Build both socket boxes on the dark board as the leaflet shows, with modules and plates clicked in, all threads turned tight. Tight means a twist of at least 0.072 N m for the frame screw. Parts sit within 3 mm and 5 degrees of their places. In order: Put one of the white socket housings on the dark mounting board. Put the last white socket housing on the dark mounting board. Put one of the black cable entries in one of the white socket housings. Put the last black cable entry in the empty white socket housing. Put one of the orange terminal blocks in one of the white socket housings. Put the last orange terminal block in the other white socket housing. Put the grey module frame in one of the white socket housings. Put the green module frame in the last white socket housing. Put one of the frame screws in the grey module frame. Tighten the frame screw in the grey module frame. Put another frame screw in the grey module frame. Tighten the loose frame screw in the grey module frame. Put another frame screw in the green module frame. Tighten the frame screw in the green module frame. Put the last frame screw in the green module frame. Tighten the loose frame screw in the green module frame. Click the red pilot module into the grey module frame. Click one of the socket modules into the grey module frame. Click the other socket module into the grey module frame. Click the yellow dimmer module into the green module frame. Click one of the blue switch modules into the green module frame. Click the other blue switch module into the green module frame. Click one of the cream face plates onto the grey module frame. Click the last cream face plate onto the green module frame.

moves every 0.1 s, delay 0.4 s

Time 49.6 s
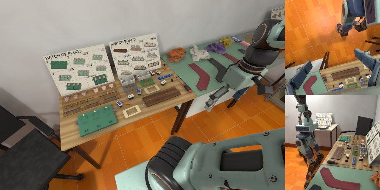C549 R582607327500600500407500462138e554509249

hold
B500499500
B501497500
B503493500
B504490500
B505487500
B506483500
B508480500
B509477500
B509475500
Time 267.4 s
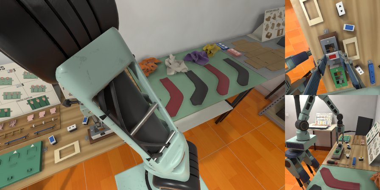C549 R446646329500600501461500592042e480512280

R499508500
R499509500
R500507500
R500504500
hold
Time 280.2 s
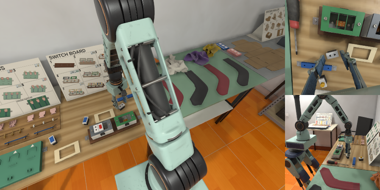C549 R468659368500600500432500426056e492522317

R500506500
R501511500500501500500
R501509500
R500503500500500500460
R500499500500500500460
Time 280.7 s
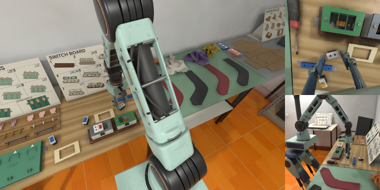C549 R468659368501600500432500426056e492522317

R500499500500500500460
R500500500500500500460
R500500500500500500490
R500500500500500500490
R500498500500500500490
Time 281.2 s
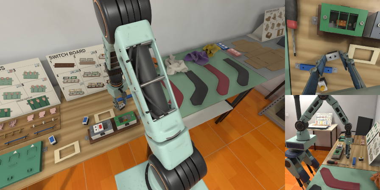C549 R468662368501600500432500427043e491523319

R500490499
R499478498500498500500
R497464493500494500500
R494456487500488500500
R489462474500478500500
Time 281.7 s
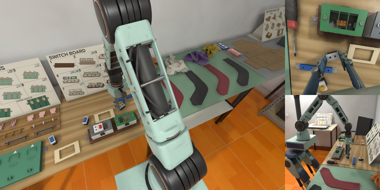C549 R468662368501600500432500427042e491522317

R483476463499468500500
R479489455499460499500
R478497451500456499500
R478501451500458500500
R481502455499462500500
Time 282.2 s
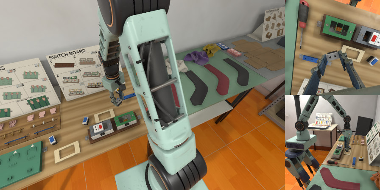C549 R465644362500600501447500415042e497513306

R485503466499470500500
R489506477499479500500
R494511488499489500500
R498514496
R500510500
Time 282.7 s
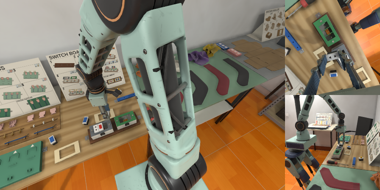C549 R453642335501600501526501403042e499508295

R500503500500500501500e497501499
hold
hold
R500503500
R501507500
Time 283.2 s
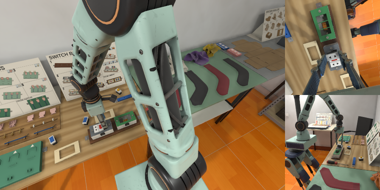C549 R451647330501600500539500408042e497510297

R501509500
R500508500
hold
hold
hold
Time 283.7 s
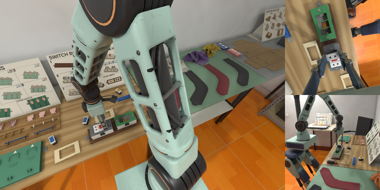C549 R451648330500600500539500408042e496510297

R500506500
R500513501
R500515501
R500512500
R500510500
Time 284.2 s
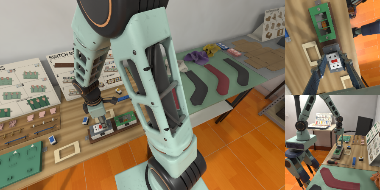C549 R451650330500600500539500408042e494511298

R500511500
R500512500
R500511500
R500507500
R500503500
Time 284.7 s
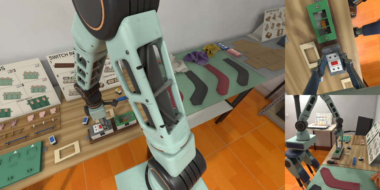C549 R451655331500600500539500408042e491513302

R500500500
R500498500
hold
R500498500
hold
hold
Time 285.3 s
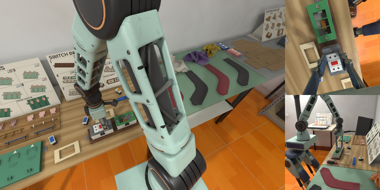C549 R451654330500600500539500408042e492512301

R500501500
R500503500500500500510
R500502500500500500509
hold
R500500500
R500499500
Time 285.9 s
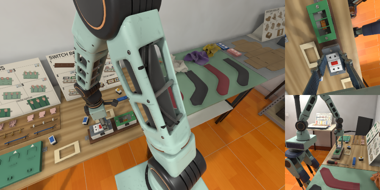C549 R451655330500600500539500408043e492512301

R500492500
R500485502
R501485511500498500500
R502490523500495500504
R504495539499492500500
R505498552500490500500
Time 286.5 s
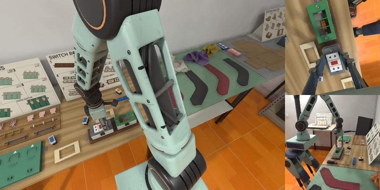C549 R451652330500600500539500408052e494511299

R506500559500489500500
R506500560500489500500
R506500559501489500500
R506500559501489500500
R506500559501489500500
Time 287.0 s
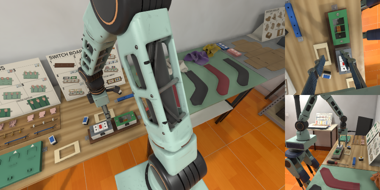C549 R453648349500600500551500414056e497515310

R506502559501489500500
R506506558501489500500
R505512554501489500500
R504519536501493500500
R502521518502497500500
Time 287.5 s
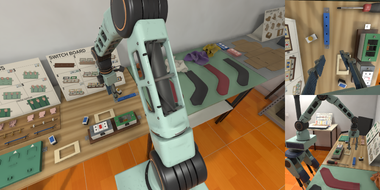C549 R456648378500600499566499425056e499525324

R500513506502499500500
R499504502
hold
hold
R500500499
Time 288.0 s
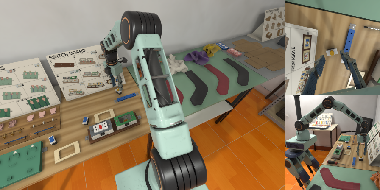C549 R459656401501600499577499436056e499540338

hold
R500503500
R501508500
R502513499
R501514499
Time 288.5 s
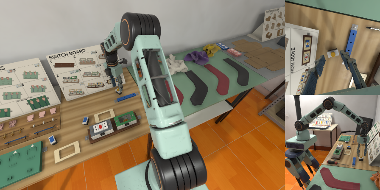C549 R459657401501600500577499436056e499541338

R500511500
hold
R500500500500501501460
R500499500500501501460
R500500500500500500460
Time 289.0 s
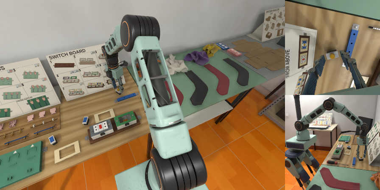C549 R459661401501600500577499436056e498542340

R500500500500500500460
R500500500500500500490
R500500500500500500490
R500494499500500500490
R501483498
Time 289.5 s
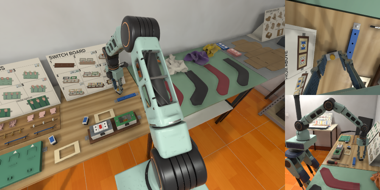C549 R459662401500600500577500436043e498543340

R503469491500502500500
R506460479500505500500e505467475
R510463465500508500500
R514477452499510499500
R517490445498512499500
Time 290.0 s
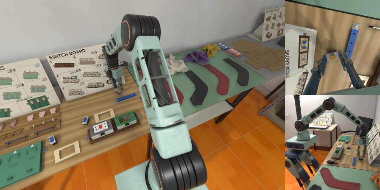C549 R460658400500600500576500435042e500538337

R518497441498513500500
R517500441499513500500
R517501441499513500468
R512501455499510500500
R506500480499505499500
